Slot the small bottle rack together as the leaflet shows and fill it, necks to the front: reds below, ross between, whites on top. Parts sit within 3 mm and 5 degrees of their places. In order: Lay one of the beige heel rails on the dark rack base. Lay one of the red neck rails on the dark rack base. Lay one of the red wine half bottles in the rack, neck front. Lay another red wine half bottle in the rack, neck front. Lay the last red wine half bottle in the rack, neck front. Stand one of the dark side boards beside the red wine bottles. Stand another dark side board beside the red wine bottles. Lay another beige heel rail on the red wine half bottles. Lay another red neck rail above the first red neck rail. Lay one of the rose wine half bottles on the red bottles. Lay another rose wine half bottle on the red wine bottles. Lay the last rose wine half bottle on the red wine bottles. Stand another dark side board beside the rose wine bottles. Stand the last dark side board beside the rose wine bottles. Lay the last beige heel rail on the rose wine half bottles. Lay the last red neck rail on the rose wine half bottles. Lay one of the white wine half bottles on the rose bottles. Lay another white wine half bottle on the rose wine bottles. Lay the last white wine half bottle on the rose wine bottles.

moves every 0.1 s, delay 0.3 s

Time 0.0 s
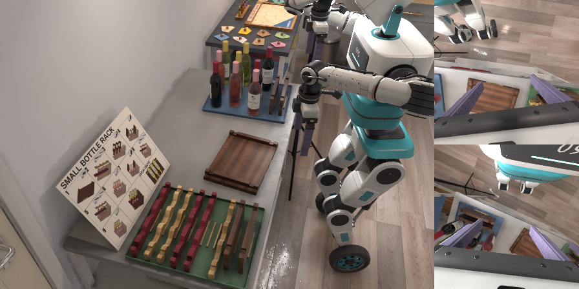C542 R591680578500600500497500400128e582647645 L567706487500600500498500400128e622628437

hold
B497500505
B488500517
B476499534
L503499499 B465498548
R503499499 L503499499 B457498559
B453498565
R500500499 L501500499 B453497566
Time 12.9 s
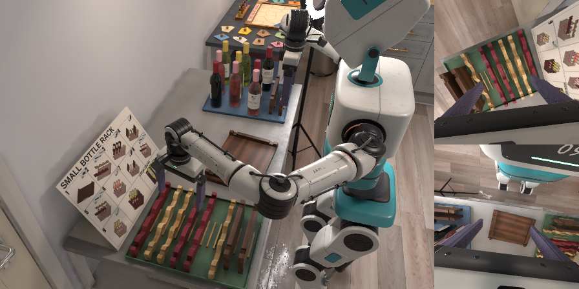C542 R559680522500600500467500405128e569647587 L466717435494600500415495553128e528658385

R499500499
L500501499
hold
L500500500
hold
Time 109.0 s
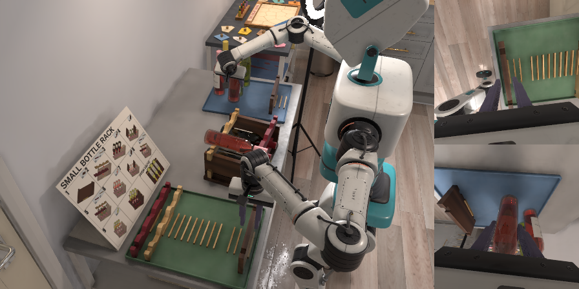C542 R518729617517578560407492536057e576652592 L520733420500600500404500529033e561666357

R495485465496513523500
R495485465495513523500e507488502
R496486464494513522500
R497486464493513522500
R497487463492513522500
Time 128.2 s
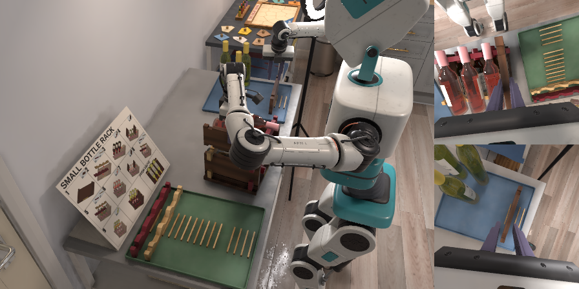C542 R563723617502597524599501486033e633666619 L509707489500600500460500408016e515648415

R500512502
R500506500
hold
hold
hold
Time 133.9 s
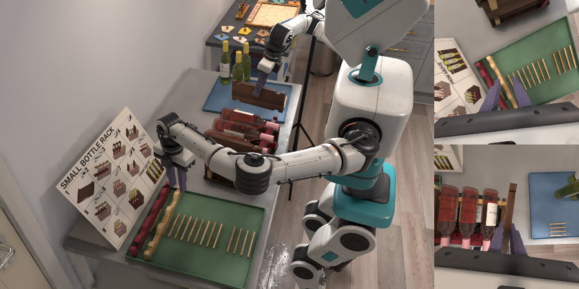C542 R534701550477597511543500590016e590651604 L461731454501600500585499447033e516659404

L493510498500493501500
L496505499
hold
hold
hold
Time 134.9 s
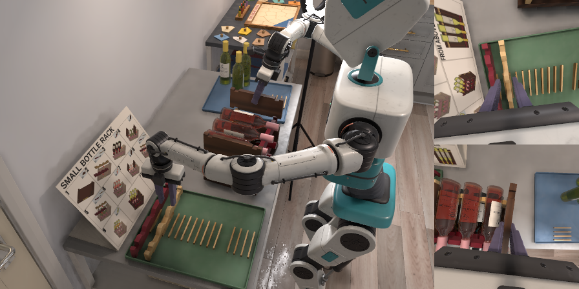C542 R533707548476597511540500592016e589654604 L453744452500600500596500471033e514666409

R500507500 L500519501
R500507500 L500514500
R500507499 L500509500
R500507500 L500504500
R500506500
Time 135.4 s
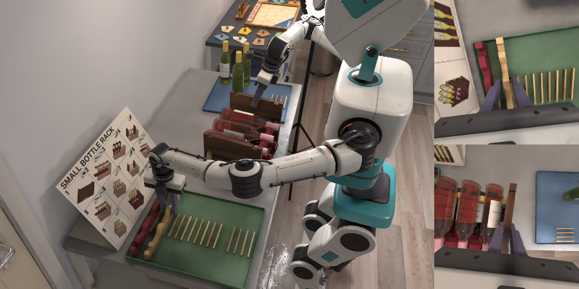C542 R533711548476597510540500592016e589656604 L453756452500600500596500471033e514671411

R500506500
R500506500
R500504500
hold
hold
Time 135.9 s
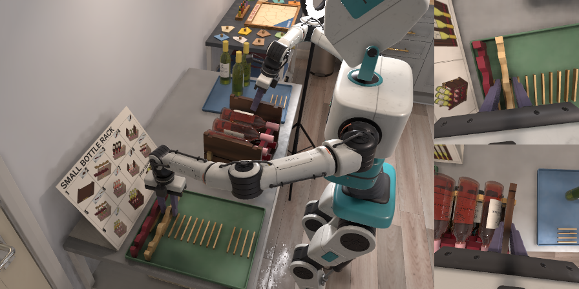C542 R533715548477597511540500592016e589658604 L453758452500600500596500471033e514673412

R500503500500500500512 L500501500500500500468
hold
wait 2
L500499500
hold
L500497500
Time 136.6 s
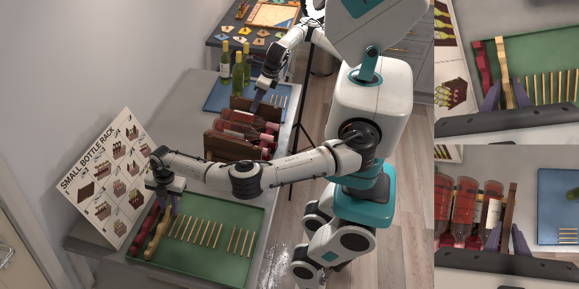C542 R533716548477597510540500592028e589659604 L453758452500600500596500471029e514673411

L500494500
L500490500
L500488500
L500490500
L500495500
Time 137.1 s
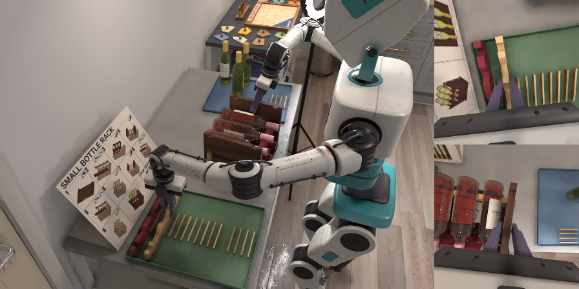C542 R533716548476597510540500592028e589659604 L453757452500600500596500471015e514672411

hold
hold
R500495500 L500491500
R499488501 L500480501e500488498
R498480502 L502467505e500481497
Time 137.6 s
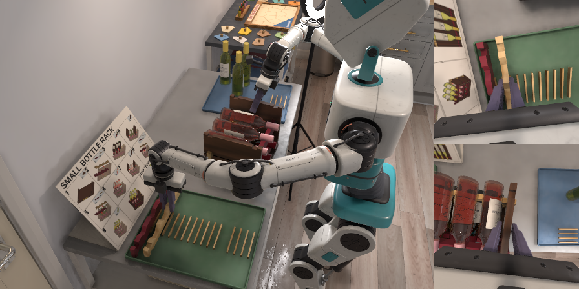C542 R533716548476597510540500592028e589659604 L453753452500600500596500471015e514671410

R497474505 L504458511e500479501
R495472520500498503500 L508458522
R495475536501497506540 L511464534500501500500
R497481547501497507540 L514468542499502500500
R497487551501496507540 L514470543
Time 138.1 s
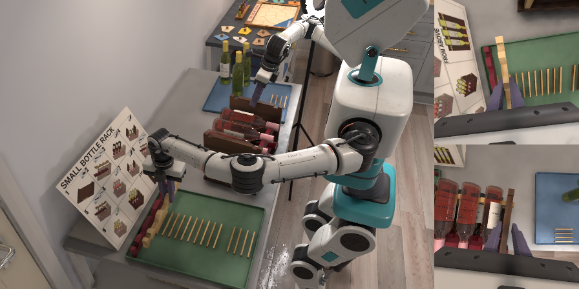C542 R532709549476597511540500592028e589655604 L453742453499600500596501471015e514663410

R497490552502496508540 L514472543500501499500
R497491552502496508532 L515472544501502499500e499485528
R496490552502496508500 L516473544e500484530
R496490552502496509500 L516473544500501500500e502486532
R495491552502496509500 L518474543500501500500e503487533
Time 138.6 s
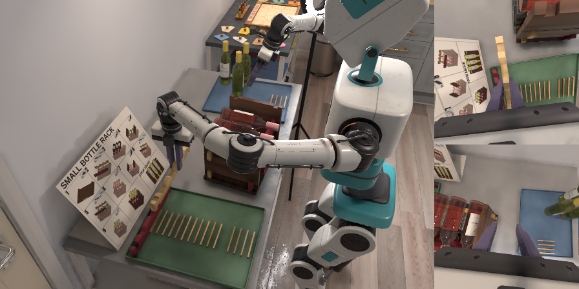C542 R530698574463593510533503594062e609656615 L461722476500600500595500469015e512656421

R494491552503496510500 L520475543500502500500e506487532
R492491552503496510500 L523476542
R491492552503496511500 L526477541500502500500
R490493552504495512500 L529479540
R489494551504495512500 L533483538500502500500
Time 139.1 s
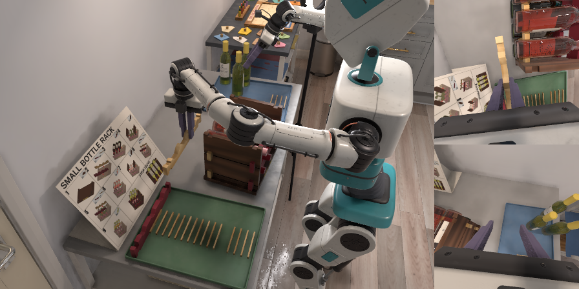C542 R528693603448585510525504597072e630661619 L471707500500600500594500466015e514648439

R488495549504496512500 L537485536
R488499545504496511500 L539488534500502500500e511489521
R491508533503497508500 L540491531500502500500
R495517520502499506500 L538494529500502500500
R497517509 L529505522
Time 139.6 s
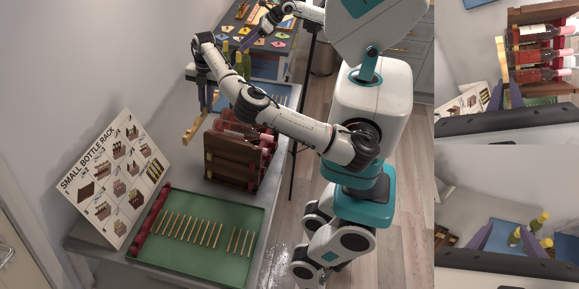C542 R522689631430571509515502599072e640664619 L488696521500600500593500463015e519643454

R499513503501500501500 L519515514
R499507499 L509517507
R500502499 L502513502
L500507500
hold
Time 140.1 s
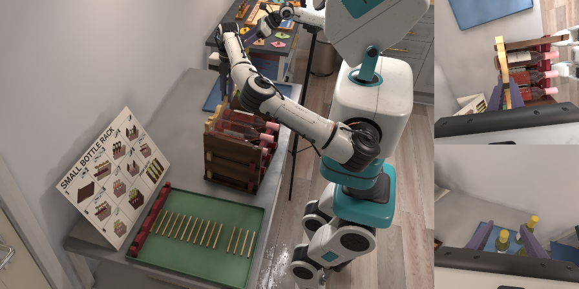C542 R520696642424564509512500599072e643666619 L506697535499600499592500461015e523642463

hold
hold
L500501500
L499504500
L499507500
L500508499
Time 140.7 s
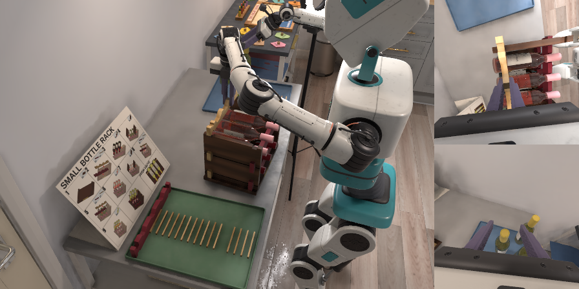C542 R520696642424564509512500599072e643666619 L507701535500600500592500461015e522643463

L500508499
L500508500500500499500
L500508500
L500508500
L500505500
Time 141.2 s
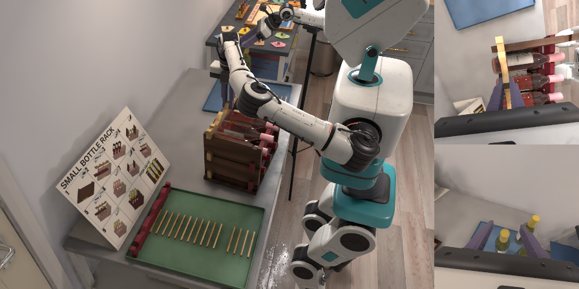C542 R520696642424564509512500599072e643666619 L506705535500600500592500461015e522645462

hold
hold
L501502500500500500515
hold
hold
hold
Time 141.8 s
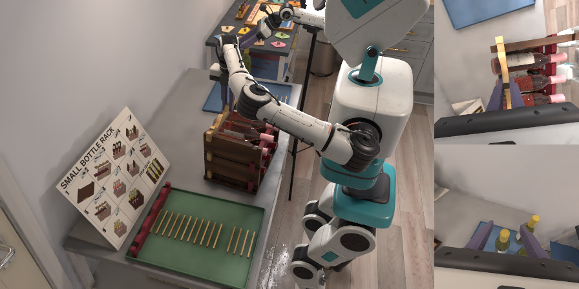C542 R520696642424564509512500599072e643666619 L506707535500600500592500460015e521647462

hold
hold
L500494500
L500487500e503490501
L499479500
L495474497499500500503
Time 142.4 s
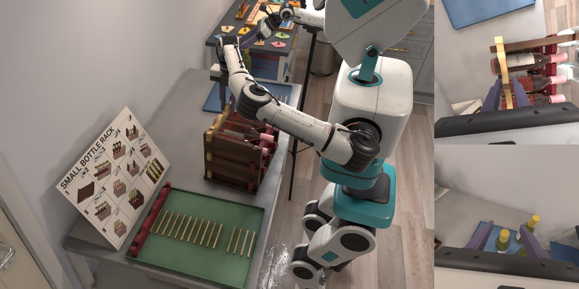C542 R520696642424564509512500599072e643666619 L507708535500600500592500460030e521647462

L482477485498499501500
L469484473497499501500
L460490467496498501500
L459496465496498501500
L462503463496498502500e494499486
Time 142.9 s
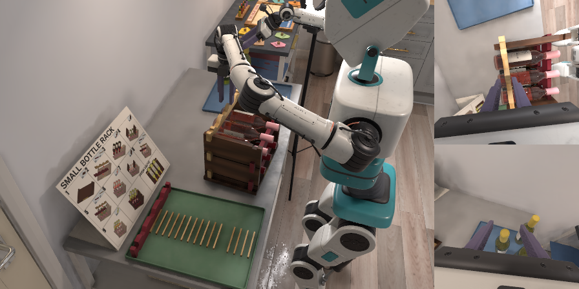C542 R520696642424564509512500599072e643666619 L505698534500600499592499461030e523642462

L464509462496498502500
L466514461496499502500
L469519460496499501500
L471522460497498501500
L473523460497498502500
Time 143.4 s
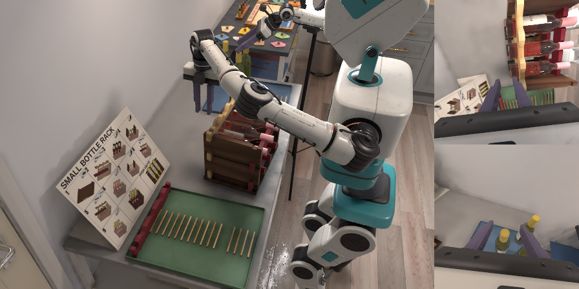C542 R520696642424564509512500599072e643666619 L482696513498600491593499464033e520642454

L474525460497499502500e493509476
L475526460497499501500e495509478
L476526460497499501500
L476527461497499501500
L477528461497499501500
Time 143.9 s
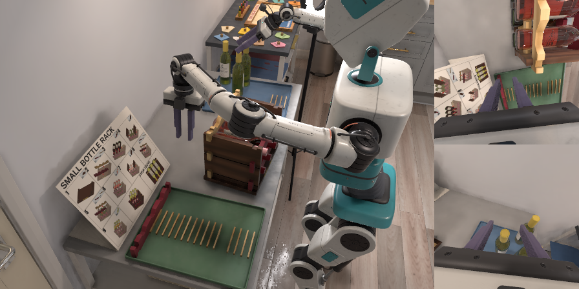C542 R520696642424564509512500599072e643666619 L466708491496599485594499467033e514648442

L477529461497499502500
L477529461498499502500
L478529461498499501500
L480528463498499501500e498513495
L481526466498499502500
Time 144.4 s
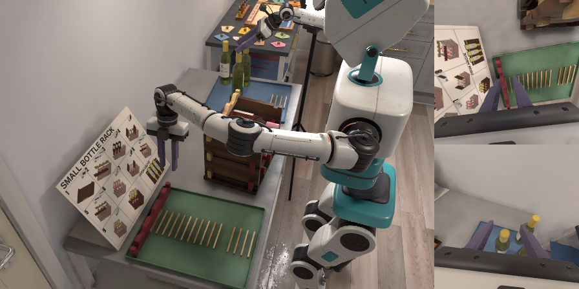C542 R520696642424564509512500599072e643666619 L452723469494598480595499469033e512656432

L484522471498499502500
L487518476
L491512484499500501500
L494508491
L497504495
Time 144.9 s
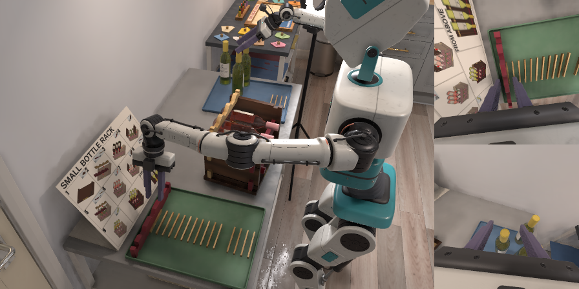C542 R520696642424564509512500599072e643666619 L442738450493597476596500471033e511664429

hold
hold
hold
L500509501
L500519501
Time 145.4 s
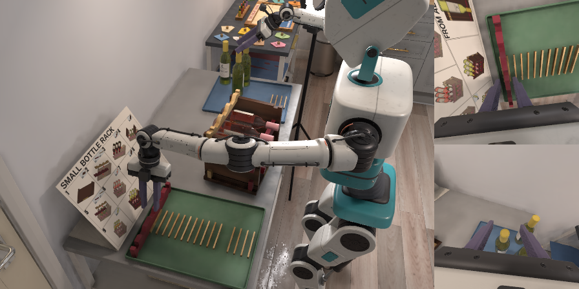C542 R520696642424564509512500599072e643666619 L439742444492597476596500471033e511667430

L500526501
L500528500
L500523500
L500515500
L500507500
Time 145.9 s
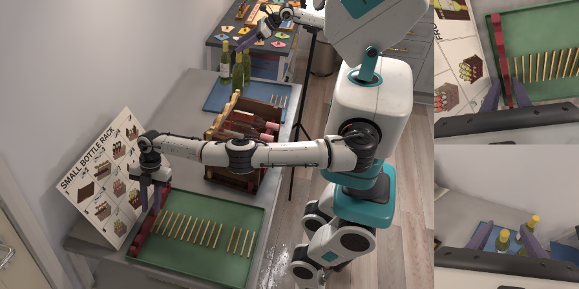C542 R520696642424564509512500599072e643666619 L439749445492597475596500471033e512671432

hold
hold
L500500501500500500467
hold
hold
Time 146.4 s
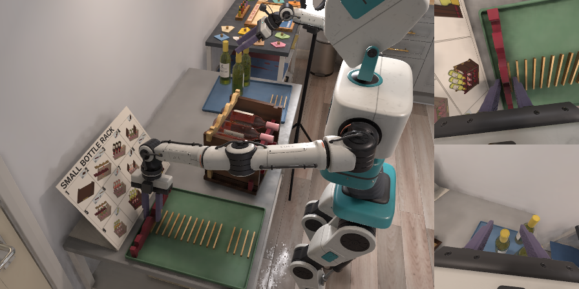C542 R520696642424564509512500599072e643666619 L439757445492597476596500471033e512675434

hold
hold
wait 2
L500496500
L500492500
L500488499
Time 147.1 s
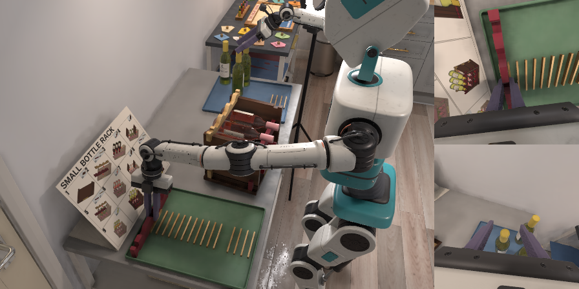C542 R520696642424564509512500599072e643666619 L439757445492597476596500471016e512675434

L500487499
L500491500
hold
hold
hold
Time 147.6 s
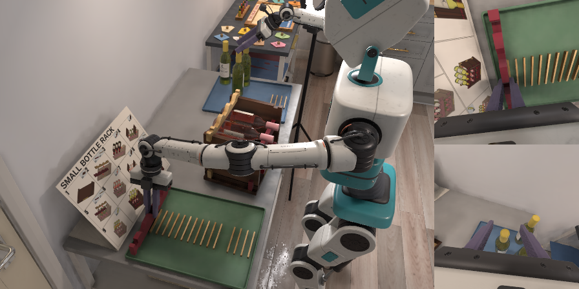C542 R520696642424564509512500599072e643666619 L439752445492597476596500471016e512673432

R500507500500501500500 L501491501500501500500
R499517499500502500500e503499500 L503481503500503499500e499484492
R500529500 L511471509501511496500
R500538500 L520465516502520494500
R501547500 L524462520503525493500
R501548500 L525461521503527492500
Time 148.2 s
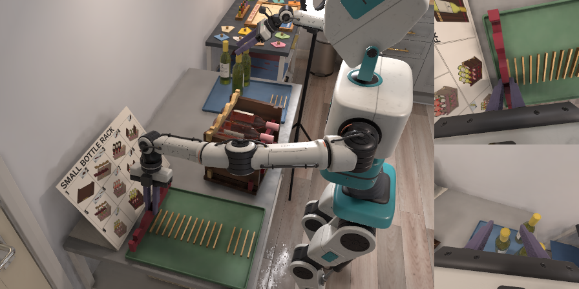C542 R519700642424564511513500599072e643666619 L439748445492597476595500469016e512669430

R500546500 L526462521502527492500
R500543500 L526462521502527493500
R500535500 L526461521503528493500e504480493
R501527500 L526461522504528493500e504480496
R500518500 L526462522504528494500
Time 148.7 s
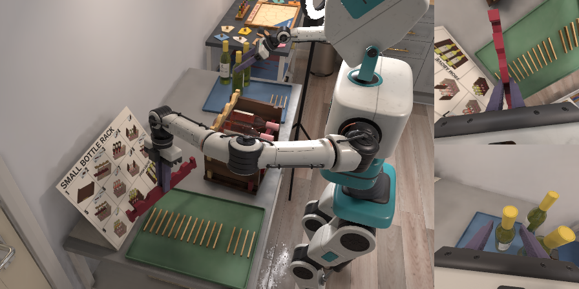C542 R519724642424564511514500599072e643670618 L452728456494598483571492430016e513657418

R500512501500501500460 L526464521503528495500
R501506500500501500460 L527466521503528496500
R501502500500500500460 L527468521504527496500
L528470520504527496500
R500500500500500500460 L528473520504528497500e503488501
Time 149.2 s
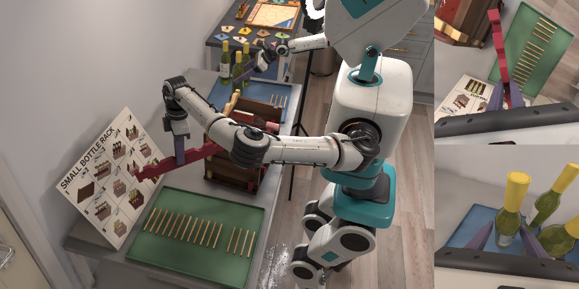C542 R519738642424564511514500599072e641673618 L466707467497600491523492403016e515647415

R500500500500500500490 L529476521504528497500e503489502
R500500501500500500490 L530479521504527498500e502492502
R500500501500500500490 L530482520504527498500e502495501
L531485519505528498500e501496502
L531488520505528499500
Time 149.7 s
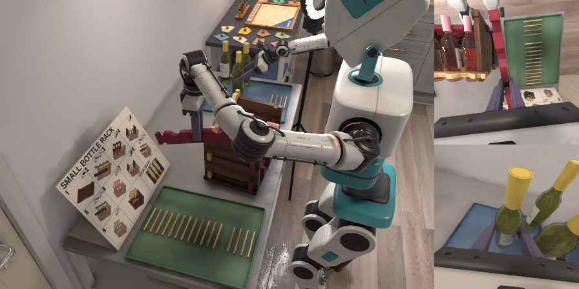C542 R520738641424564511514500599057e641673618 L482691478501600499470499405016e517641415

L532490520505527500500
L533493520505527500500
R500499500 L534497519505528500500
R500496500 L535501518506528501500
R500492500 L535503519506527501500e499502502
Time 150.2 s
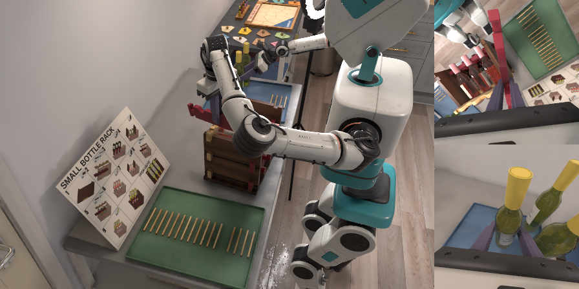C542 R520738641424564510514500599057e641673618 L499683489503600507425507434016e517639416

R500486500 L536503518506527502500
R499482500 L536503518506527502500
R500487500 L536504518506527503500
L536506518506527503500
R500497499 L535510517507526503500
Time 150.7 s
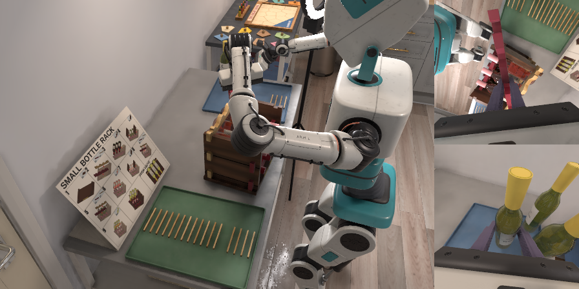C542 R520736642425565510514500599057e642673618 L518684500506599515402509482016e516641418

L531516515506523503500
R500497499 L521523510504516502500
L511527505502508501500e497512501
L504523501501503500500
L502514500501501500500
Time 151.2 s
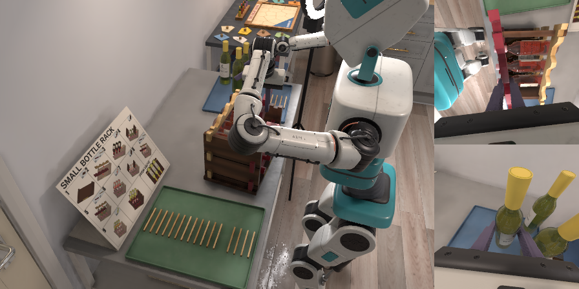C542 R520733642424564511514500599057e642672618 L537689509509597522405502532016e514645424

L501506500
L500502499
hold
hold
hold
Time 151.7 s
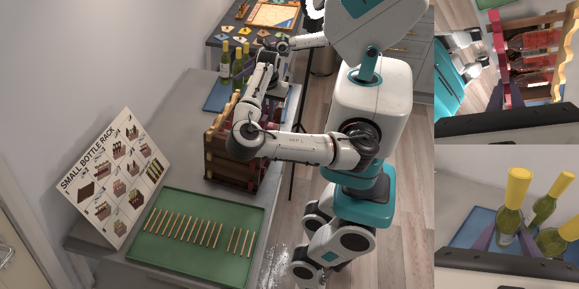C542 R520733642424564511514500599057e642672618 L541699511510597524408500540016e513650424

hold
hold
R500497499
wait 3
L501501499
L501504499
L500507499
L500508499
L500508499
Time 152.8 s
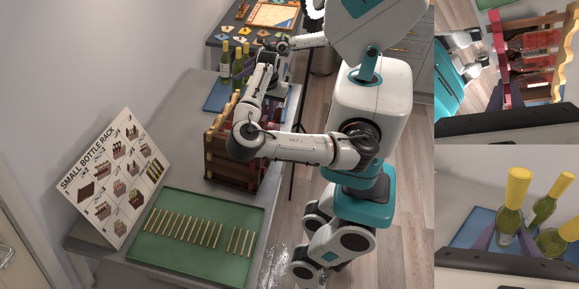C542 R519733641424564511514500599057e642672618 L541699511510597524408500540016e513650424

L500508500
L501508500
L501508499
hold
hold
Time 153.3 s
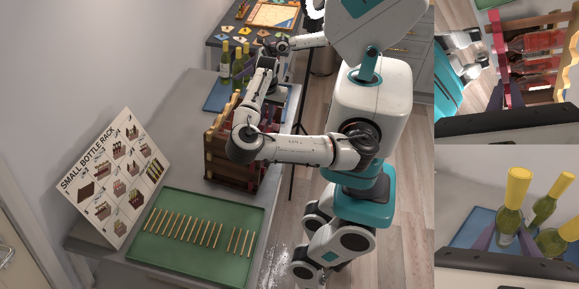C542 R519733641424564511514500599057e642672618 L540704510510597524408500540016e513653424

hold
L500502500500500500514
hold
hold
hold
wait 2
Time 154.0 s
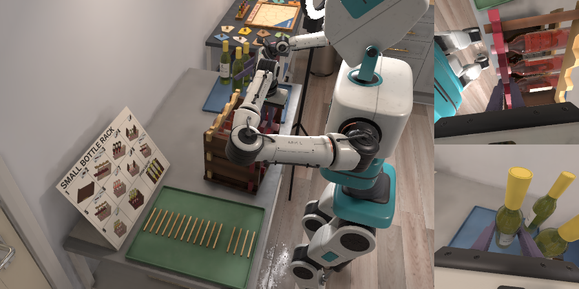C542 R519733641424564511514500599057e642672618 L541705510510597524408500540016e512654424

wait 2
R500490498 L500494499
R498481495503498500500 L500488499
R491475483509493499500 L500481497
R485474470515488497500 L498476494
R480472462519485496500e483493502 L493471484
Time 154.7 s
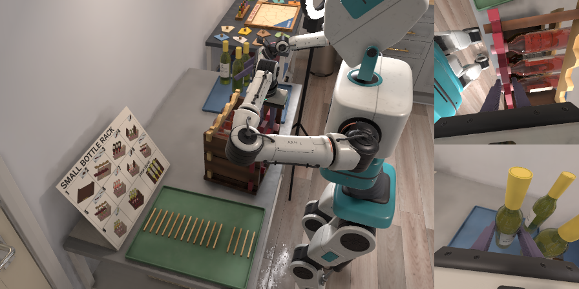C542 R519732641424565510514500599057e642672618 L540705511510597524408500540030e513654424

R480472460520483496500 L488471472
R480472458520483496500 L484482462e507498463
R480473458520483495500 L481495456e510504455
R479473459520482495500 L480502453
R480473459520482495500 L480505453
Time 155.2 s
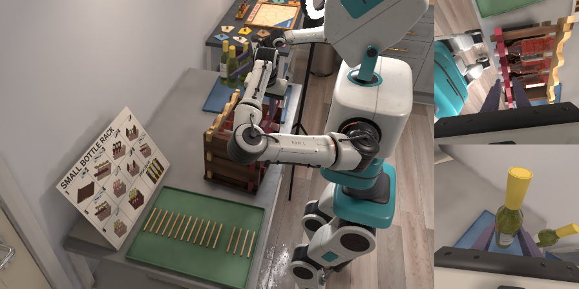C542 R511719626426566513490471595057e636669619 L537692504510597524408500539030e514649418

R482473459520483496500 L480505454
R483475459520483496500 L480504453
R485477459520482495500 L480505453
R488478458519482494500 L480505454
R491480457519482494500 L480504454e526506468
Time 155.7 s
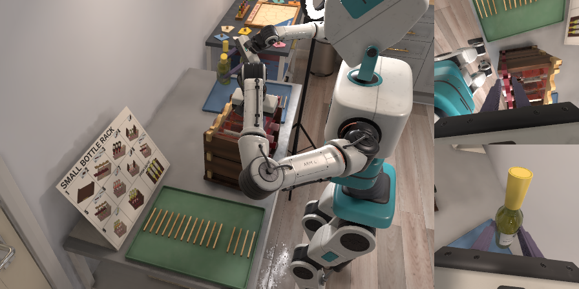C542 R500705603429569515458441569057e618665618 L526692479510596524408500540030e522655393

R493482456519482494500 L480504454
R495483456519482494500 L481504456
R497485456518482494500e472478480 L483504459
R500487456518482494500 L486503466
R503488455518482494500 L488502473
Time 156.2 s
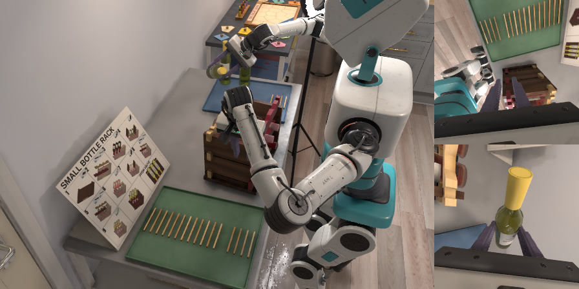C542 R493694580432571518433430525057e600657611 L514694453510596524408500540030e535660374

R505490454518482493500 L492502481
R507492454518481493500 L495501488
R510494453518481493500 L498500494
R513495453518481493500
R514496452518481493500
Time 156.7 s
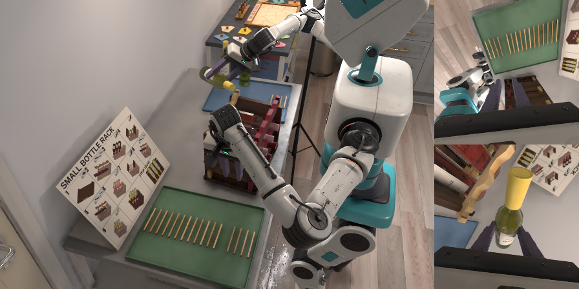C542 R493688555435573520424440475057e585646599 L507696436510597524408500540030e543662367

R515497452517481493500
R515497452517481493500 L500500500
R515497452517481493500
R514498454516482493500
R513500458515483493500
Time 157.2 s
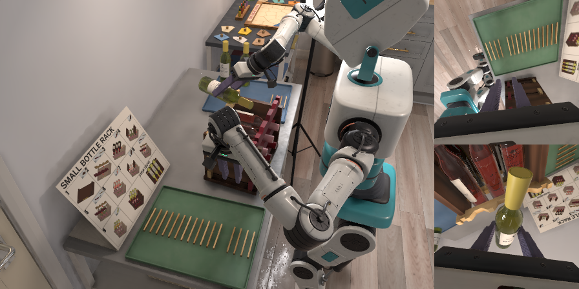C542 R499686529438575523435467432057e574636581 L506696435510597524408500540030e544662367

R510509470511488495500
R506518483506493498500
R503517493
R501511498500499500500
R501505500
